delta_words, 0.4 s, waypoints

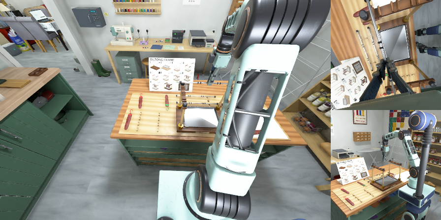R 272 402 566, -1 100 4, -3 4 -100, 6. Base. Camera 719, 0 76 65, 100 0 0

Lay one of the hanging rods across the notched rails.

R left 3 down 4 near 11 tipnear 2 close 6 B500500500
